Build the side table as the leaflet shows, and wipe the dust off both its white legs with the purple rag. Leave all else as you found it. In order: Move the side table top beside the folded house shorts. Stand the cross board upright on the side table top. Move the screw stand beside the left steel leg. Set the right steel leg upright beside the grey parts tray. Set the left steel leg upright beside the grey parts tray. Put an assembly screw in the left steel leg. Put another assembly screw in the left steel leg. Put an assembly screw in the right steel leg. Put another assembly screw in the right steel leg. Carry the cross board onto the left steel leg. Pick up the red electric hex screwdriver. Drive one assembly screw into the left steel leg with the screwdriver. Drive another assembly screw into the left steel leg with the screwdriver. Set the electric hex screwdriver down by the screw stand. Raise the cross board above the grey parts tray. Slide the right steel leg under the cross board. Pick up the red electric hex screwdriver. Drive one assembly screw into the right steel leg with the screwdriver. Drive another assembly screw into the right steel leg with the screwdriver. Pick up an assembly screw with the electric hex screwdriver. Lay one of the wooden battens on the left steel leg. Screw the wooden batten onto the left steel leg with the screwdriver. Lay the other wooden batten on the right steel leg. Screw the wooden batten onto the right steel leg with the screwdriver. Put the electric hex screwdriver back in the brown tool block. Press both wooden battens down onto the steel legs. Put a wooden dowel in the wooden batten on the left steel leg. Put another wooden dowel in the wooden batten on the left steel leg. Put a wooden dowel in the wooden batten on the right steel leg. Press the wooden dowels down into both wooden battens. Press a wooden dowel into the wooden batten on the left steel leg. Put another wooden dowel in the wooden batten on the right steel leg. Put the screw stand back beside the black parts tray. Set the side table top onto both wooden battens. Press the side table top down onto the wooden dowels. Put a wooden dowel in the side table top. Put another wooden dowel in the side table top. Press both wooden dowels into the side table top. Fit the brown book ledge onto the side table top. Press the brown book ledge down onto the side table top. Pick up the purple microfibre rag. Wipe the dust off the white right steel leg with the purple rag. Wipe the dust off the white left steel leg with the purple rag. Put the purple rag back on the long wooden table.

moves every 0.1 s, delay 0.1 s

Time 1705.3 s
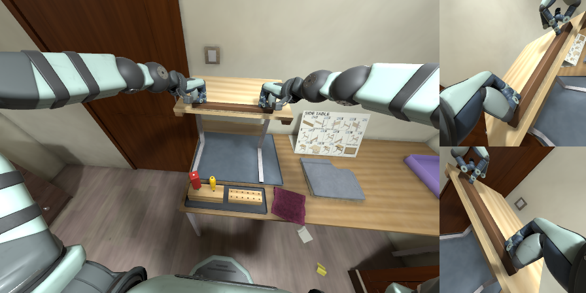C547 R537573367478593529466465587000t518537568i515539604m505536563r492534555e582518269 L487574374526593524449535421000t518463567i514460605m505464562r491466556e427519284 E506548

R500521503 L500521503
R500521503 L500521503497500501500
Li500501500
hold
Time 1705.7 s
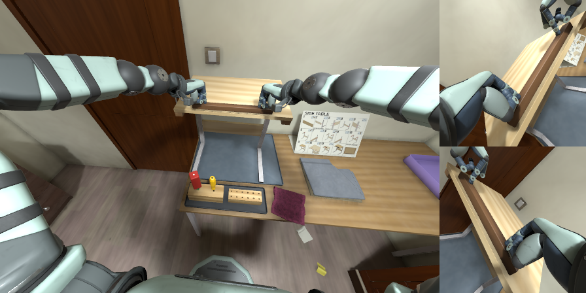C547 R538574367478593530466464587000t518537568i514541605m505536563r492534555e583518271 L487574374527593525450536421000t518463567i514458605m505464562r491466556e427519285 E506548

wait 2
Ri500499500
Li500503499
hold
Li501503499
Ri500498499
Li501504499
hold
L501520504
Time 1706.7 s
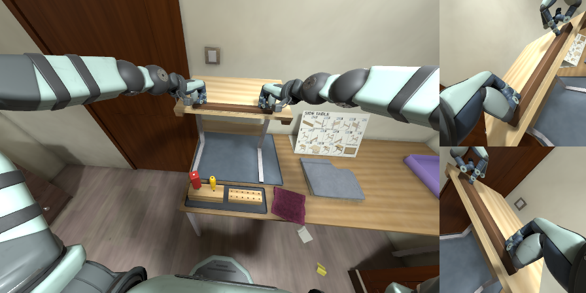C547 R538574367478593530466464587000t518537568i514541605m505536563r492534555e583518270 L487574374527593525450536421000t518463567i515459605m505464562r491466556e427519285 E506548

R500522504i501497499 L501521504i500503499
R500523504 L501522504
R500524504 L500523504
R500525504i500498499 L500524504
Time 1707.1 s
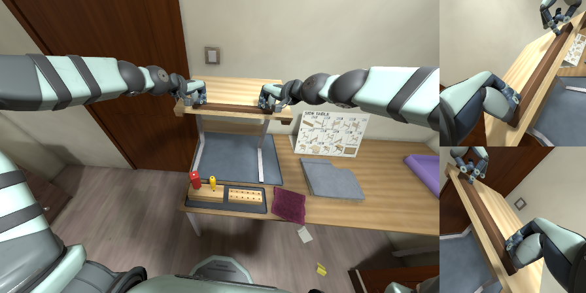C547 R538574367478593530466464587000t518537568i515541605m505536563r492534555e583519271 L487575374527593525450536421000t518463567i514460605m505464562r491466556e427519286 E506548

R500526505 L500525505
R500527505 L500526505i500502499
Ri500497499 L501526506
L501526506i500503499
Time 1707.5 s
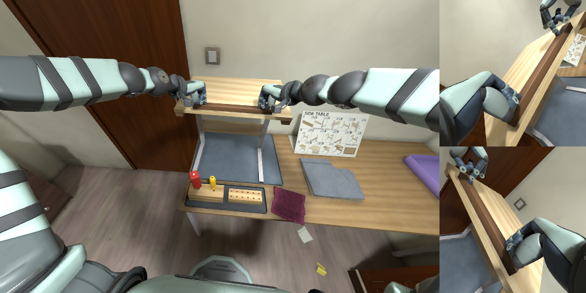C547 R538574368478593531466463586000t518537568i514541605m505536563r492534555e583519272 L487575375527593526450537422000t518463567i514460605m505464562r491466556e427520287 E506548

hold
R500527505i501495499 Li500503499
Ri500496499 Li500502499
Ri500497499
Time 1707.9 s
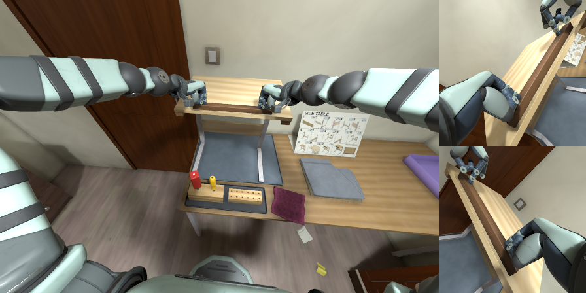C547 R538575368478593531466463586000t518537568i514540605m505536563r492534555e583519272 L487575375527593526450537422000t518463567i514460604m505464562r491466556e427520287 E506548

hold
Ri500498499
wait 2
R500525505i500498499 L500525504
R500523504i500498499 L500523504
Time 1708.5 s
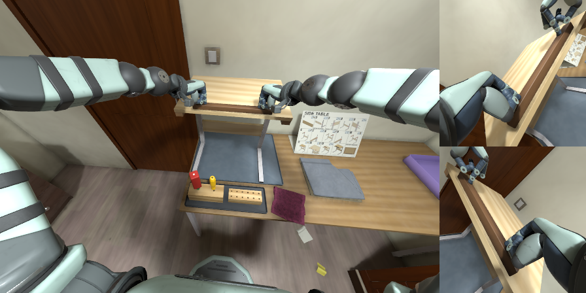C547 R538575368478593531466463586000t518537568i515539604m505536563r492534555e583519272 L487575375527593526450537422000t518463567i515461604m505464562r491466556e427520287 E506548

R500518503 L500518503
R500512502 L500512502
R500506501 L499506501
R500500499 L499500499
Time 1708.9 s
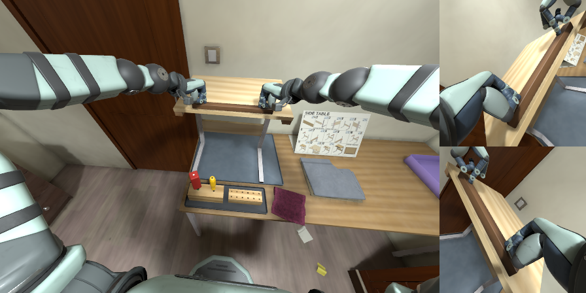C547 R537573366478593528465466587000t518537568i515539604m505536563r492534555e582518268 L487574373526594524449534421000t518463567i515461604m505464562r491466556e427518283 E506548

R502491496 L497491497i500501499
R503482493499500499500i500498499 L495482494i500501499
R504475491 L494475491
R504475489i500501500 L494475490
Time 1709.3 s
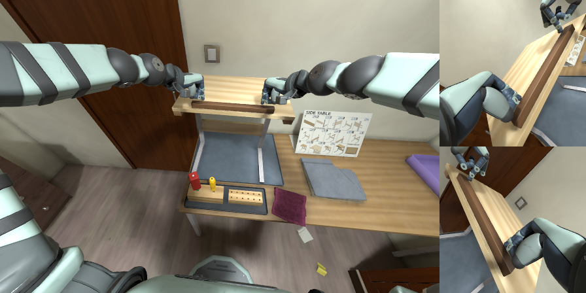C548 R538567363479594526465468588000t518536568i515537603m505536563r492534555e582515262 L485567370525594522449532420000t518463567i515463603m505464562r491466556e426516277 E506548

R504483492 L495483493
R502492497 L498492497
R501498501 L499498501
hold
